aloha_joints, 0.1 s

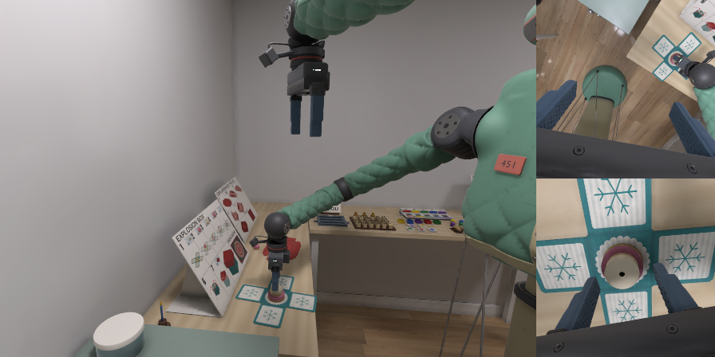R joints 21 58 -40 113 56 -89 59, 619 -393 913, 1 0 -100, -31 -95 0, 64. L joints 107 19 -83 106 -72 97 -92, 633 -110 1444, 0 0 -100, 0 -100 0, 110. Torso joints 880. Base. Camera 824 419 1457, -21 -96 -20, -98 21 0
[1.862, 0.339, -1.455, 1.843, -1.253, 1.695, -1.601, 1.00, 0.371, 1.015, -0.695, 1.980, 0.985, -1.547, 1.026, 0.58, 0.880, 0.000, 0.000, 0.000]

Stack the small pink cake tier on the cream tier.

[1.862, 0.338, -1.455, 1.843, -1.253, 1.695, -1.600, 1.00, 0.363, 1.104, -0.661, 1.967, 1.063, -1.508, 0.878, 0.58, 0.880, 0.000, 0.000, 0.000]
